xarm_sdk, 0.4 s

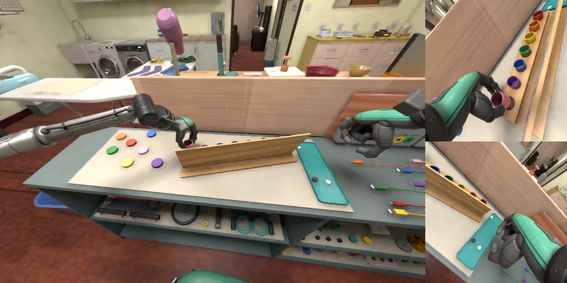R 485 -283 185, -7 -2 -100, 96 26 -8, 11, tips 18 28 107, 17 65 108, 7 44 74, -10 40 66, -22 39 59. L 525 201 93, 1 1 -100, -94 35 0, 31, tips 15 -22 124, 24 -68 125, 6 -69 125, -10 -43 56, -22 -42 51. Base. Head 12 34. Camera 158 18 465, 71 17 -68, 20 -98 -3
right.set_servo_cartesian([485.4, -282.8, 185.0, -175.6, 0.0, 105.2])
right.set_gripper_position(98)
right.move_thumb(17.7, 28.5, 106.6)
right.move_index(17.4, 65.4, 107.6)
right.move_middle(6.6, 43.6, 73.6)
right.move_ring(-10.0, 40.4, 65.8)
right.move_little(-21.6, 38.9, 59.5)
left.set_servo_cartesian([525.5, 200.8, 93.3, -179.9, 0.7, -110.5])
left.set_gripper_position(278)
left.move_thumb(15.0, -22.1, 124.0)
left.move_index(23.9, -68.3, 125.2)
left.move_middle(6.0, -68.7, 125.2)
left.move_ring(-10.4, -42.6, 55.6)
left.move_little(-22.1, -42.1, 50.7)
base.move(0.0, 0.0, 0.0)
head.move(11.6, 33.6)

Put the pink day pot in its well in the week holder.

right.set_servo_cartesian([479.9, -309.3, 95.2, -175.2, -0.1, 108.2])
right.move_thumb(17.7, 28.4, 106.6)
right.move_index(17.3, 65.5, 107.3)
right.move_middle(6.6, 43.7, 73.7)
right.move_ring(-10.0, 40.5, 65.9)
right.move_little(-20.9, 39.6, 58.6)
left.set_servo_cartesian([525.6, 201.0, 93.3, -179.9, 0.7, -110.5])
left.set_gripper_position(146)
left.move_thumb(16.0, -33.3, 121.8)
left.move_index(23.1, -63.1, 124.1)
left.move_middle(5.9, -63.7, 124.0)
left.move_ring(-10.6, -42.8, 55.4)
left.move_little(-21.5, -41.7, 51.1)
